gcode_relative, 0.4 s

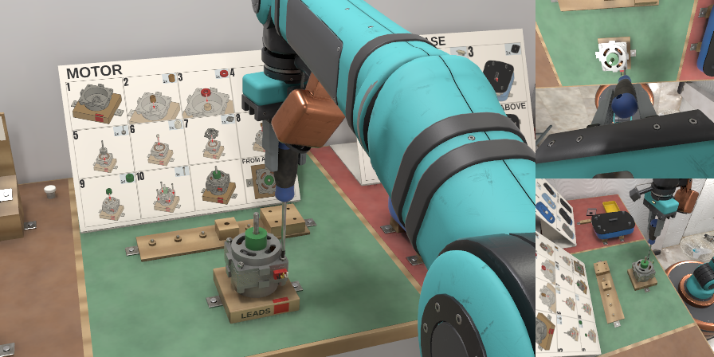R 483 -122 255, 0 0 -100, -2 -100 0, 33. Camera -180 280 655, 76 -43 -49, -48 -88 2

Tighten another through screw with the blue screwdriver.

G91 G1 X-0.7 Y2.4 Z0.2 A0.2 B0.1 C45.1 S0.7
